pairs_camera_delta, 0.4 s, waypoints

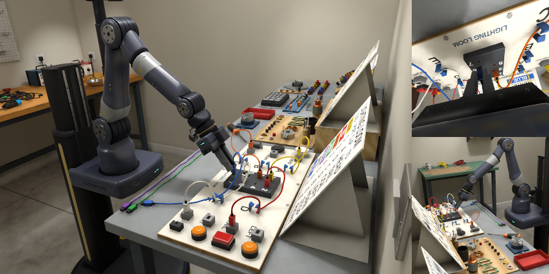R 76 89 933, 55 84 4, 48 -35 80, 14. Base. Camera 511, -6 -93 -37

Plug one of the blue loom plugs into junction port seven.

position x=+0 y=+6 z=+3 rotation rx=+0.1 ry=+0.1 rz=+0.1 grip=-13 | base forward=+0 left=+0 turn_left=+0.0
